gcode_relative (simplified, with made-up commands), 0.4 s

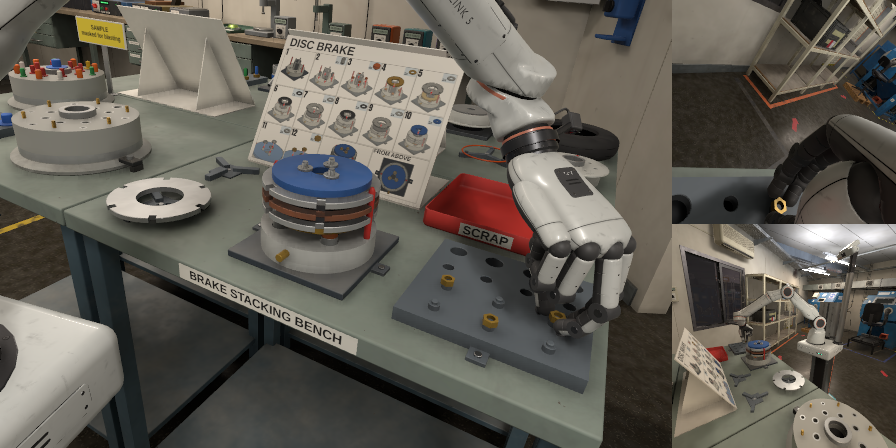R 443 -534 922, -5 -3 -100, -75 -66 6, 15, tips 21 49 176, 33 84 177, 9 86 178, -14 61 80, -31 59 72. Base. Camera -93 -377 1264, 86 22 -46, 28 -96 7

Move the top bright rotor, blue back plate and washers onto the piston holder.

G91 G1 X2.5 Y5.4 Z50.6 A0.1 B0.0 C2.5 S18.5
M100 (thumb) 0.1 -1.0 0.2
M100 (index) 0.2 2.2 0.4
M100 (ring) 1.1 -2.6 6.9
M100 (little) -0.7 -1.9 5.1
